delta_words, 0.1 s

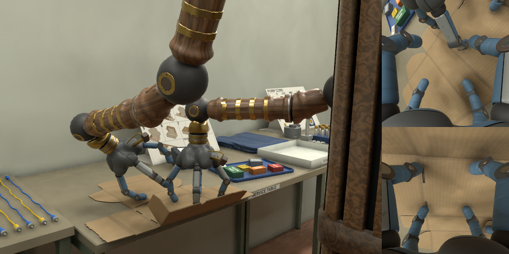R 21 421 1107, 0 100 0, -100 0 6, 121, tips 0 -70 179, 70 0 179, 0 71 179, -70 0 179. L -115 363 1136, 67 65 36, 47 0 -88, 119, tips 0 70 179, 70 0 179, 0 -69 179, -70 0 179. Base. Camera 442, 0 17 99, 100 0 0

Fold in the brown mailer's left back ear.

R down 17 near 1 tipaway 0 close 1t500500500i495511501m501499500r499506502 L left 6 up 7 near 1 ccw 3 close 9t500495500i495500500m500505500r505500500 B500500500
